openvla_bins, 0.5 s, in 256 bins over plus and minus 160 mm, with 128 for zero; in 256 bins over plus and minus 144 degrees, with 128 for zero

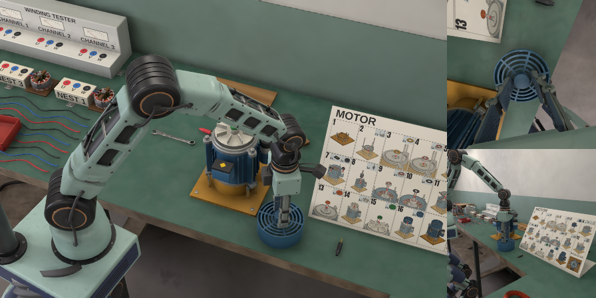R 143 158 1615, 2 68 73, 14 72 -68, 43. Camera 1358, -2 -69 -73

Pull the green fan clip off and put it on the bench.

122 75 80 128 128 128 81
